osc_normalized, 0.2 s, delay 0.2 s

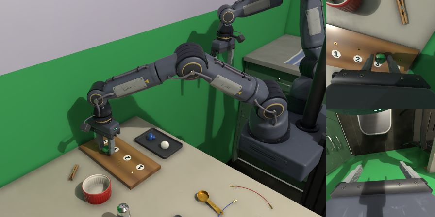R 373 58 204, 0 0 -100, 0 100 0, 110. L 413 661 44, 0 0 -100, 97 24 0, 41. Camera -351 1087 727, 63 -58 -52, -68 -73 -1

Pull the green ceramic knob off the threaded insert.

[0.000, 0.000, 0.000, 0.000, 0.000, 0.000, -1.00, 0.001, 0.001, 0.000, -0.001, 0.001, -0.377, 0.53]
